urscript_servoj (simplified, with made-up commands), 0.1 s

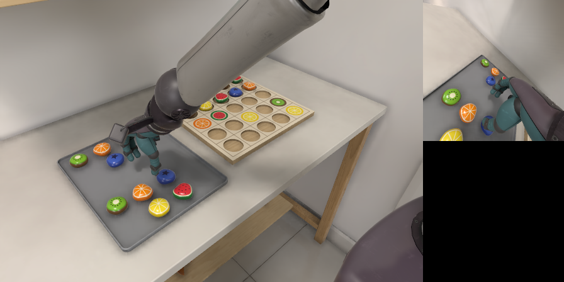R joints -41 35 -10 101 -39 10 56, 536 294 815, 1 0 -100, 96 27 1, 56, tips 15 11 124, 24 83 125, 7 82 125, -10 40 66, -21 39 59. Torso joints 572. Camera 53 424 1256, 66 -41 -62, -53 -85 0
servoj([-0.7224, 0.6149, -0.1690, 1.7698, -0.6772, 0.1746, 0.9751])
rq_move(106)
set_thumb([0.015, 0.011, 0.124])
set_index([0.024, 0.083, 0.125])
set_middle([0.007, 0.082, 0.125])
set_ring([-0.010, 0.040, 0.066])
set_little([-0.021, 0.039, 0.059])
set_torso([0.572])

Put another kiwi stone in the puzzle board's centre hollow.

servoj([-0.8252, 0.6475, -0.1532, 1.7315, -0.6859, 0.1843, 0.9842])
rq_move(105)
